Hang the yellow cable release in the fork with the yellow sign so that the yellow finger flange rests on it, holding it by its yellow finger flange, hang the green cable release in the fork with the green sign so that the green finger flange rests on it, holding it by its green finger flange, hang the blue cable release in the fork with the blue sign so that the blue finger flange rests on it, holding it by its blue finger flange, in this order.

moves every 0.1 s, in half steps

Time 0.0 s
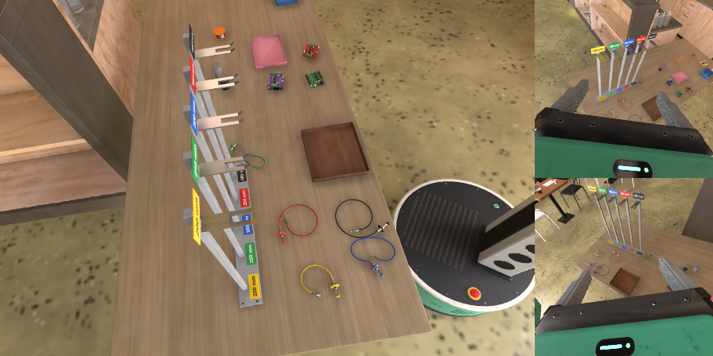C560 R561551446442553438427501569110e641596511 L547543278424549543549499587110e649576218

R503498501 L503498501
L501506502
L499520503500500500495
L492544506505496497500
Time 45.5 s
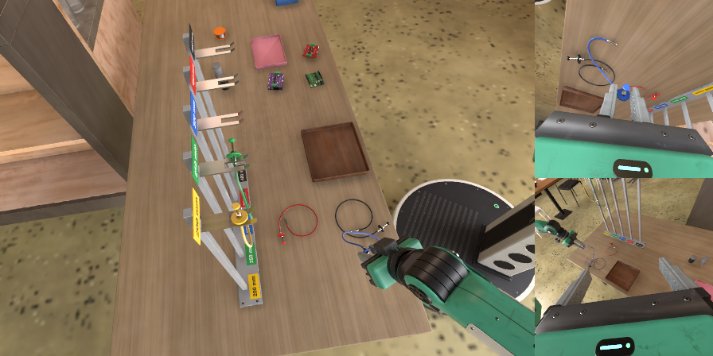C560 R561579446442553438427501569110e641623511 L536678305473587542413496451021e615609217

L460438519492530515500
L466448518491532516500
L467452515491532516500
L469454514491532516500
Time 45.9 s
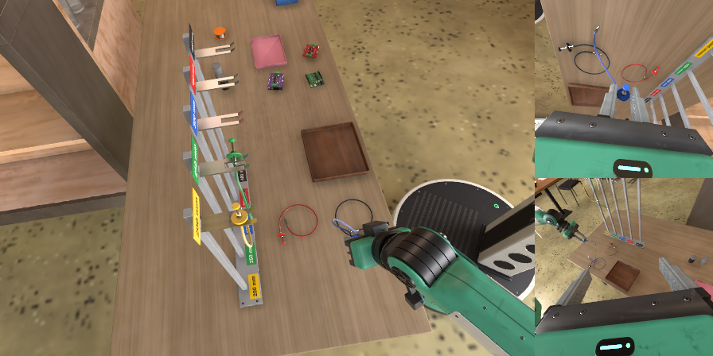C560 R561579446442553438427501569110e641623511 L527666308473586542405483474021e608611219

L470454516491532516500
L469456519489532517500
L469456519487530518500
L471456518485528519500
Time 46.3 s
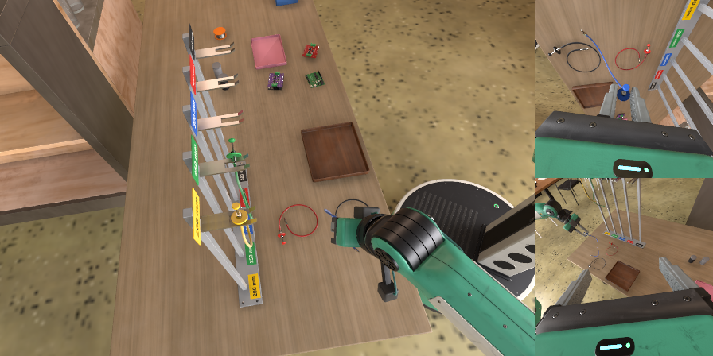C560 R561579446442553438427501569110e641623511 L520656312472587541405470500021e599613221

L474456519483526520500
L474456519481526519500
L473456517479524520500
L474456519479524520500
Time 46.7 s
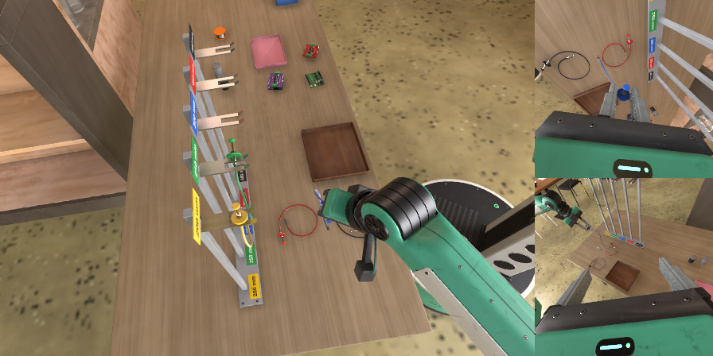C560 R561579446442553438427501569110e641623511 L513647316467588534412458524021e589614225

L476456519479524520500
L476456519478524518500
L476456519477524517500
L476456519477524517500
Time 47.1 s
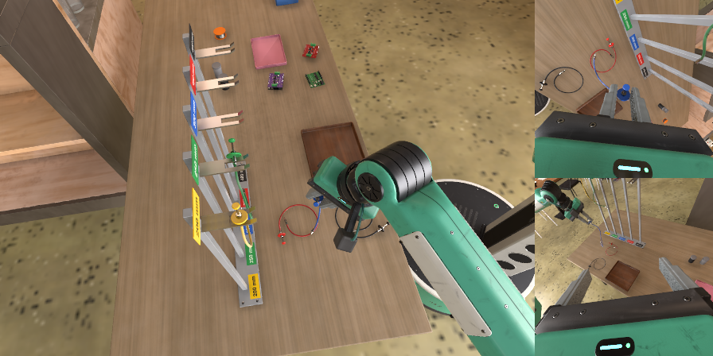C560 R561579446442553438427501569110e641623511 L507637320461588526425453547021e578614231

L476454519477524517500
L479454520476524515500
L479456520475524513500e453490539
L479454520475524513500e456488537
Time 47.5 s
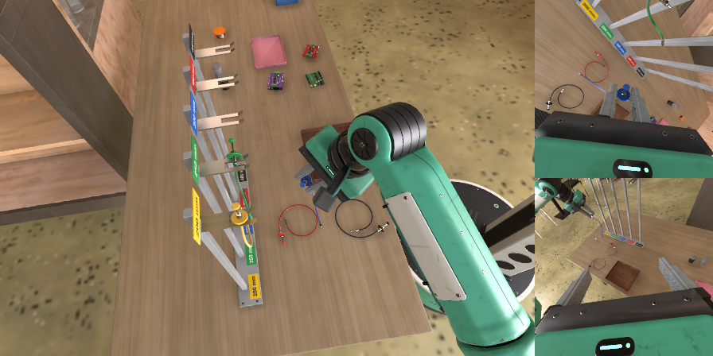C560 R561579446442553438427501569110e641623511 L502628324456588518441457568021e568614238

L480452522475524513500e454490540
L482452521475524513500e455488544
L481454519473524512500e459484542
L483452518473522512500
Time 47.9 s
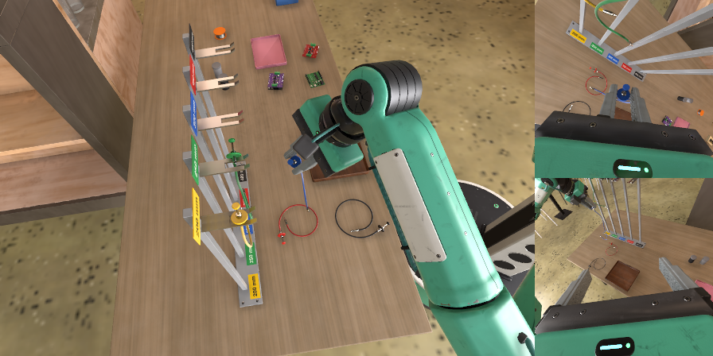C560 R561579446442553438427501569110e641623511 L497618328450586509460468586021e559611247

L483450520473522510500
L484450517472522511500
L483446518472522511500
L478434518471520509500
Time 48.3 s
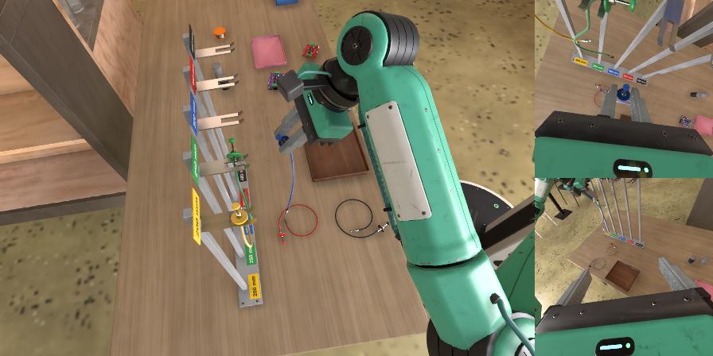C560 R561579446442553438427501569110e641623511 L493606332445583500477485596021e551606256

L474426519472516508500
L475430513481510508500
L479440507489504506500e489460531
L487460500e498464517
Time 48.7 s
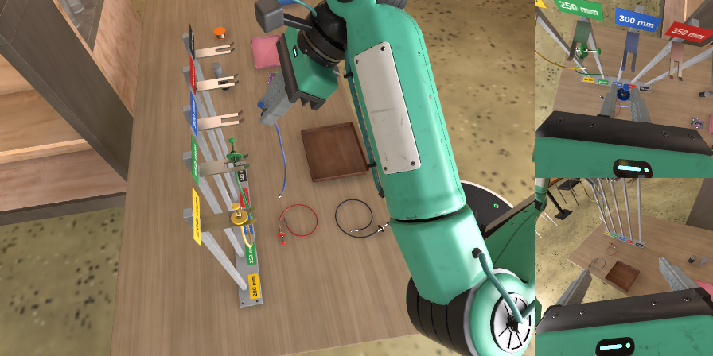C560 R561579447442553438427501569110e641623511 L487592335441581492486499599021e546598266

L493478499e500476509
L497492499
hold
hold
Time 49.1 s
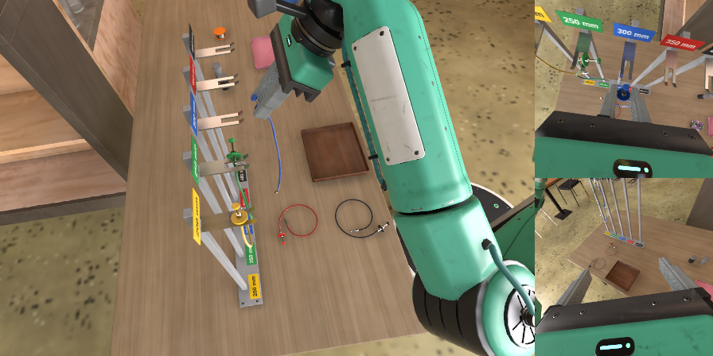C560 R561579446442553438427501569110e641623511 L485589335441580492486500599021e547595266

hold
hold
hold
hold
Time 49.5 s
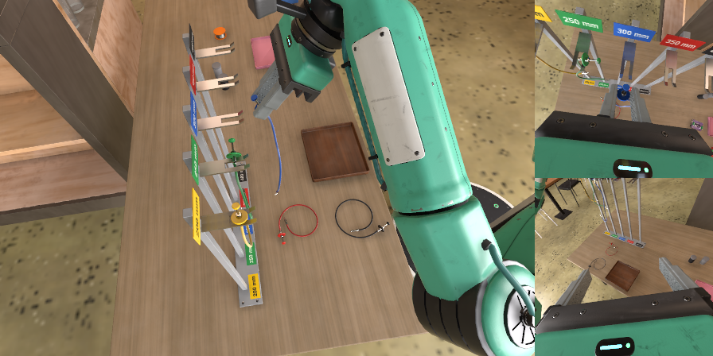C560 R561579446442553438427501569110e641623511 L485589335441580492486499599021e547595266

hold
hold
hold
hold
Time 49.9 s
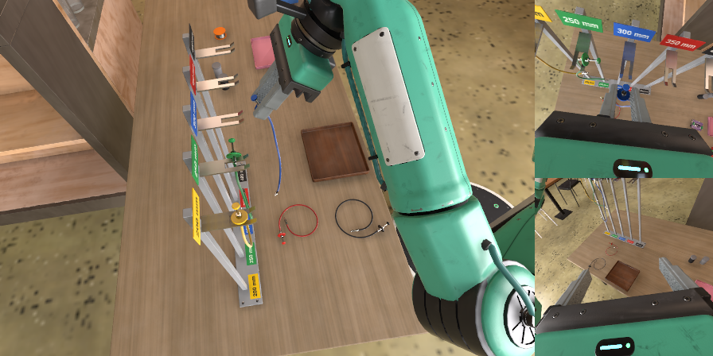C560 R561579446442553438427501569110e641623511 L485590335441580492486499599021e547595266

hold
hold
hold
L493496499
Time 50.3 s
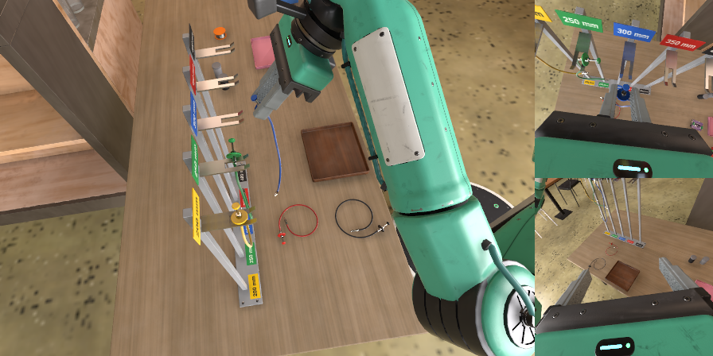C560 R561579446442553438427501569110e641623511 L485590335441580492486499599021e547595266

L481494499498500501500
L477498499
L476500497
L475500495
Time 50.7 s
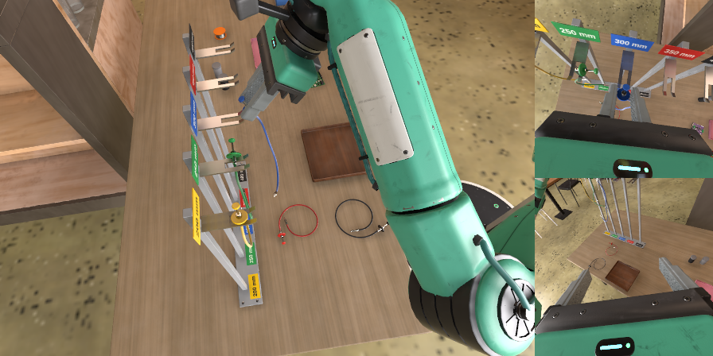C560 R561579447442553438427501569110e641623511 L480590334441580491486500599021e546595268

L475500495
L476502497
L479504500
L486506499
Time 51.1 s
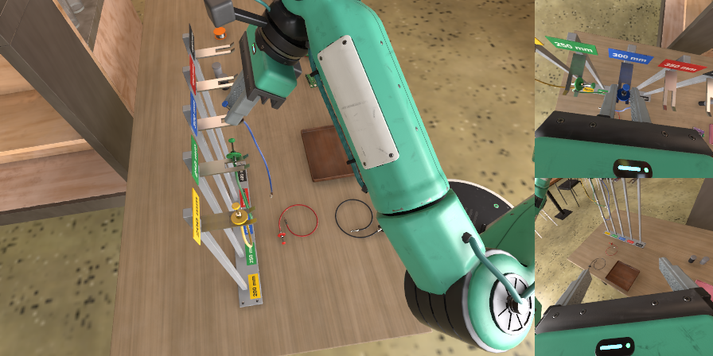C560 R561579446442553438427501569110e641623511 L474591334441580491486500599021e545595269

L490506498
hold
hold
hold
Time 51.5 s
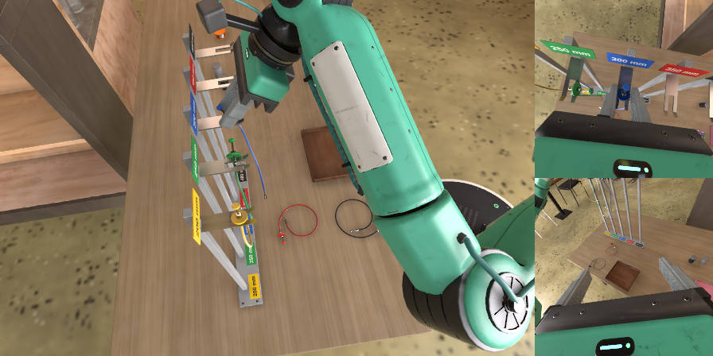C560 R561579446442553438427501569110e641623511 L472592333441580491486500599021e545596269

hold
hold
hold
hold
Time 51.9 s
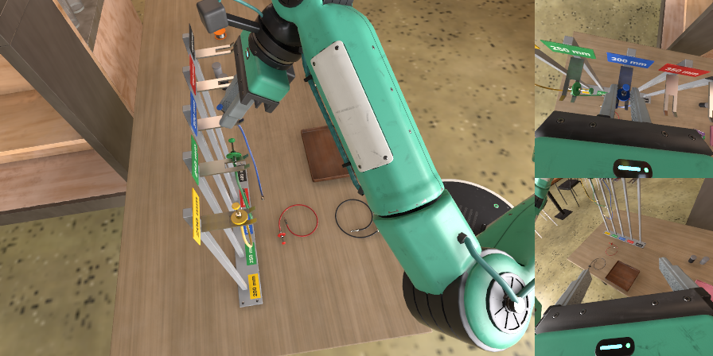C560 R561579446442553438427501569110e641623511 L472592333441580491486500599021e545596269

hold
hold
hold
hold
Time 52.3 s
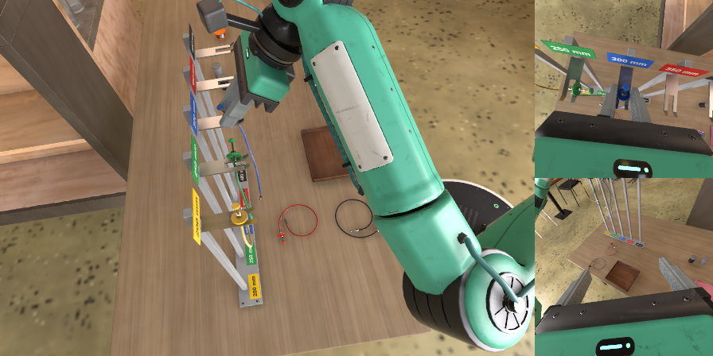C560 R561579446442553438427501569110e641623511 L472592333441580491486500599021e545596269

hold
hold
hold
L503498501500500500506
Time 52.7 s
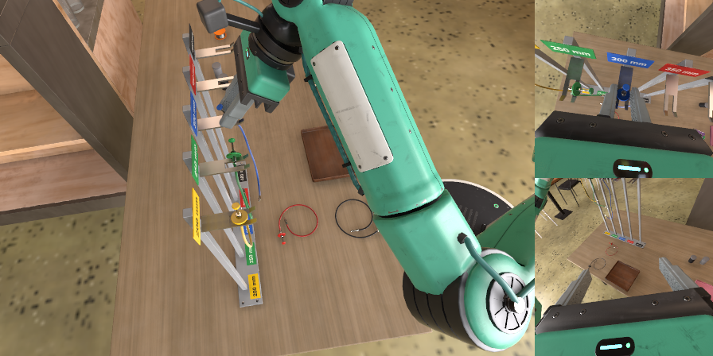C560 R561579446442553438427501569110e641623511 L472592333441580491486500599021e545596269

hold
hold
hold
hold
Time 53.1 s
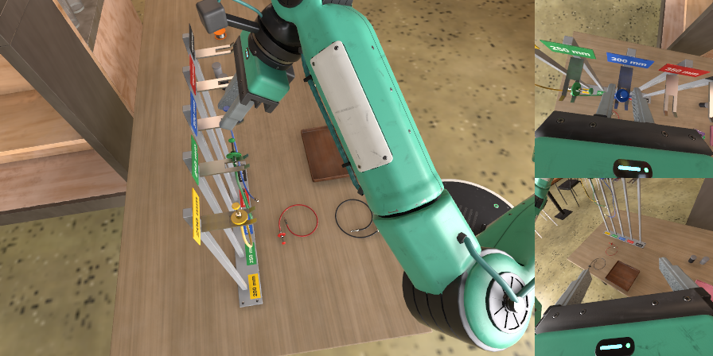C560 R561579446442553438427501569110e641623511 L472592333441580491486500599027e545596269

hold
hold
hold
hold
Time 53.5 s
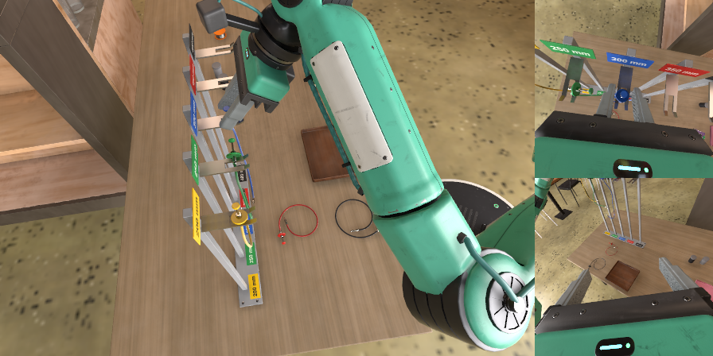C560 R561579446442553438427501569110e641623511 L472592333441580491486500599027e545596269

hold
hold
hold
L514492501500500500513
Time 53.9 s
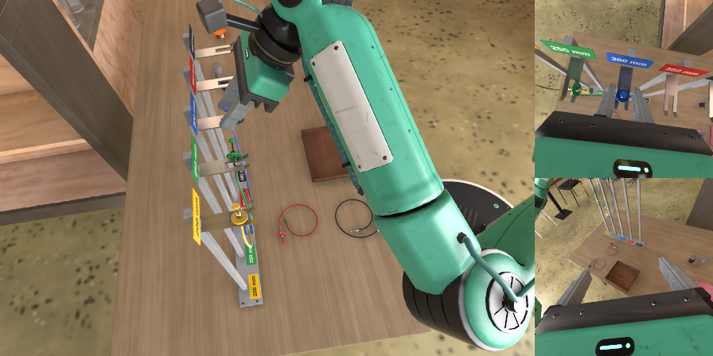C560 R561579446442553438427501569110e641623511 L472592333441580491486500599027e545596269

L529486503
L546476505
L559468509
L562460510e510470497
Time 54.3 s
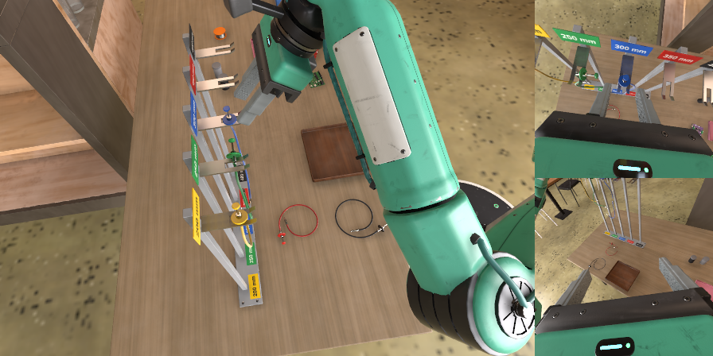C560 R561579446442553438427501569110e641623511 L481587335441580491486500599040e546594268

L559456509e517454493
L556454507e519450497
L551454507e520450499
L537460505e516458501
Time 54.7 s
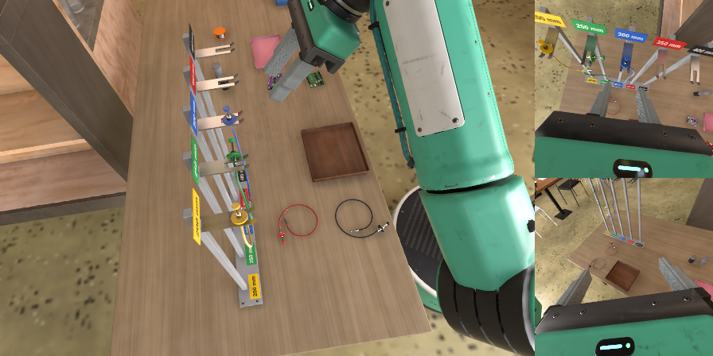C560 R561579446442553438427501569110e641623511 L493578336440580491486500599040e550584267

L524472503e513466502
L513486502e507482501
hold
hold
